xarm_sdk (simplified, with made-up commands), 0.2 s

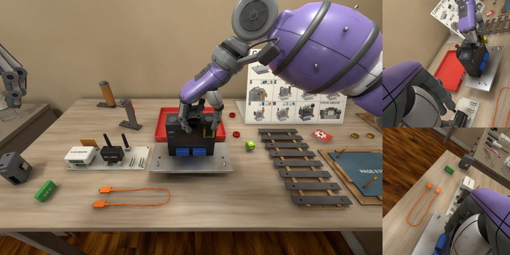R 477 -23 198, -9 -11 -99, -2 99 -11, 28, tips 15 17 125, 15 76 125, 6 44 74, -10 40 66. L 388 276 319, 0 0 -100, -77 64 0, 14, tips 15 -32 124, 23 -61 126, 7 -62 125, -10 -40 66. Base. Head 0 40. Camera 190 0 437, 77 0 -64, 0 -100 0
right.set_servo_cartesian([477.2, -22.9, 198.1, -173.6, -5.0, -179.6])
right.set_gripper_position(248)
right.move_thumb(15.0, 17.0, 124.5)
right.move_index(15.0, 76.4, 125.3)
right.move_middle(6.4, 43.7, 74.0)
right.move_ring(-9.8, 40.1, 65.9)
left.set_servo_cartesian([387.6, 276.5, 318.9, -179.9, 0.0, -129.8])
left.set_gripper_position(126)
left.move_thumb(14.5, -32.1, 123.9)
left.move_index(23.5, -61.1, 125.5)
left.move_middle(6.5, -61.6, 125.2)
left.move_ring(-10.0, -40.3, 65.8)
base.move(0.0, 0.0, 0.0)
head.move(0.0, 40.0)

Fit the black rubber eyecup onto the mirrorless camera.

right.set_servo_cartesian([484.1, -29.4, 199.2, -171.9, -5.7, -179.5])
right.move_thumb(14.9, 16.8, 124.5)
right.move_index(14.9, 75.6, 125.3)
right.move_middle(6.4, 43.7, 74.2)
right.move_ring(-9.8, 40.4, 65.2)
left.set_servo_cartesian([387.5, 276.2, 318.9, -179.9, 0.0, -129.9])
left.move_thumb(14.5, -32.2, 123.9)
left.move_index(22.9, -61.0, 125.6)
base.move(0.1, 0.0, 0.0)
